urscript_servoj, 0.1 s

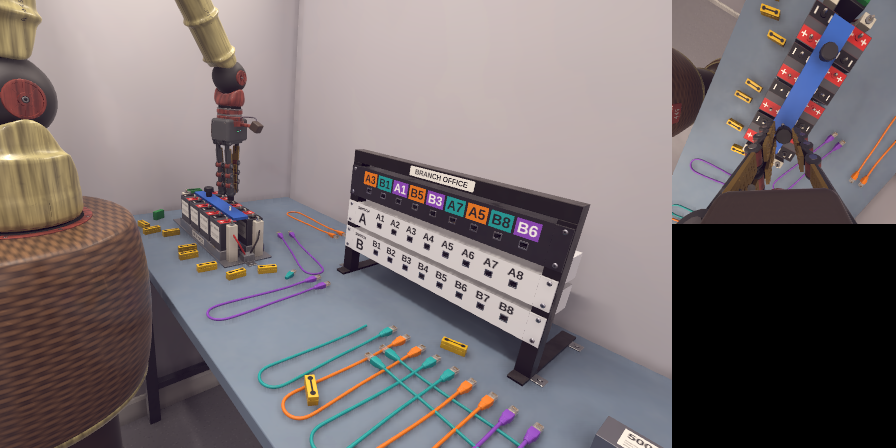R joints -13 4 37 103 0 36 -99, 492 105 175, 0 0 -100, 92 38 0, 26. Torso joints 316. Base. Camera -89 -748 440, 73 60 -33, 65 -75 9
servoj([-0.2228, 0.0613, 0.6377, 1.8036, -0.0042, 0.6362, -1.7348])
rq_move(205)
set_torso([0.316])
set_base([0.000, 0.000, 0.0000])

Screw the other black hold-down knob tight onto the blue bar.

servoj([-0.2205, 0.0640, 0.6419, 1.8043, -0.0009, 0.6261, -1.7373])
rq_move(230)
set_base([0.000, 0.000, 0.0001])
